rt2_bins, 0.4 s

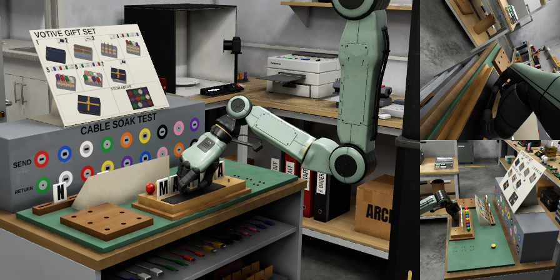R 492 95 56, 38 -8 -92, 16 99 -1, 23, tips 22 26 129, 23 83 130, 8 54 76, -14 52 68. Base. Camera -462 1568 627, 51 -83 -24, -85 -52 1

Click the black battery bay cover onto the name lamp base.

0 134 114 160 128 128 128 200 128 129 127 127 129 128 128 127 133 128 127 132 128 128 128
